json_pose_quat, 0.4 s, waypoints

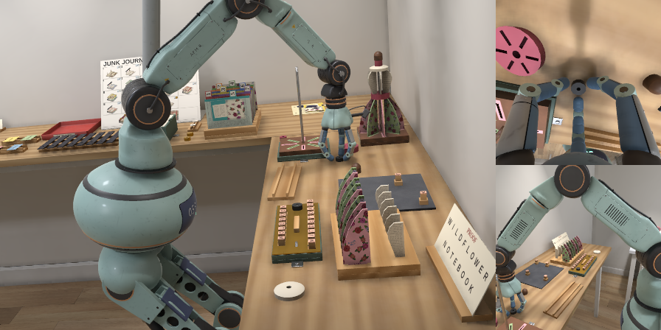R 454 236 18, 0 0 -100, -19 -98 0, 33, tips 0 -24 147, 21 12 146, -21 12 147. Base. Camera 525 -1549 604, -18 93 -31, 98 16 -11
{"arm": {"position": [0.454, 0.236, 0.018], "rotation": [0.000, -0.996, 0.094, 0.002], "gripper": 0.033, "thumb": [0.000, -0.024, 0.147], "index": [0.021, 0.012, 0.146], "middle": [-0.021, 0.012, 0.147]}, "base": [0.000, 0.000, 0.000]}

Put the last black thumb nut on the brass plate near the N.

{"arm": {"gripper": 0.018, "thumb": [0.000, -0.017, 0.147], "index": [0.015, 0.009, 0.146], "middle": [-0.014, 0.008, 0.147]}}
